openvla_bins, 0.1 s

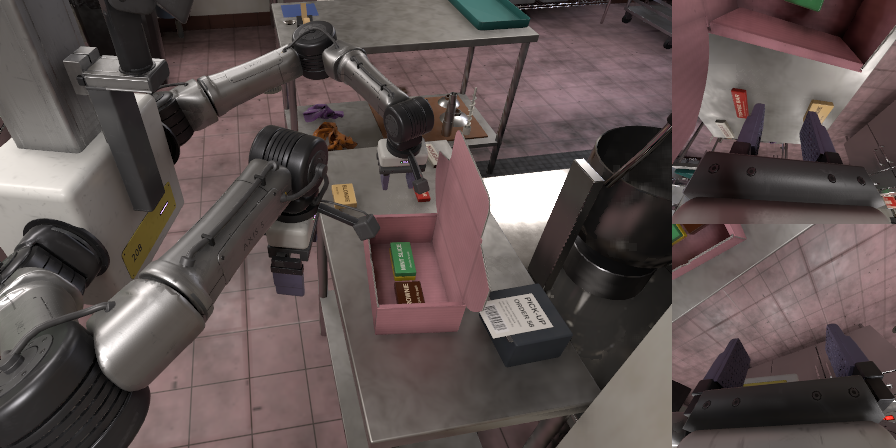R -55 50 680, 0 72 69, -14 68 -72, 94. L 134 -97 1034, -2 57 82, -100 7 -7, 46. Base. Camera 778, 0 -73 -69

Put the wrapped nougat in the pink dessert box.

128 128 128 128 128 128 255 130 114 143 125 127 126 123 128 128 128
